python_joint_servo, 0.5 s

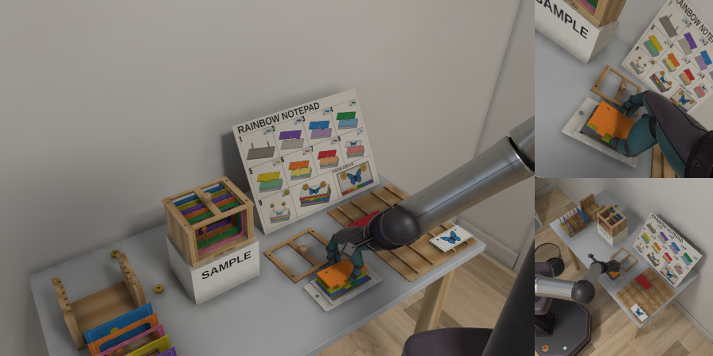R joints 17 69 46 113 34 -29 -80, 471 232 50, -1 2 -100, 78 62 1, 47, tips 16 15 124, 24 77 126, 6 77 126, -10 41 60, -21 40 55. Torso joints 735. Base. Camera -268 314 811, 81 10 -57, 12 -99 -1
arm.servo_j([0.290, 1.211, 0.808, 1.973, 0.587, -0.508, -1.398])
arm.gripper.move(0.047)
arm.move_thumb(0.016, 0.015, 0.124)
arm.move_index(0.024, 0.077, 0.126)
arm.move_middle(0.006, 0.077, 0.126)
arm.move_ring(-0.010, 0.041, 0.060)
arm.move_little(-0.021, 0.040, 0.055)
torso.move(0.735)
base.move(0.000, 0.000, 0.000)

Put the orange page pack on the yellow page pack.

arm.servo_j([0.293, 1.218, 0.807, 1.974, 0.577, -0.511, -1.395])
arm.gripper.move(0.032)
arm.move_thumb(0.015, 0.020, 0.124)
arm.move_index(0.024, 0.075, 0.125)
arm.move_middle(0.006, 0.075, 0.125)
arm.move_little(-0.021, 0.040, 0.054)
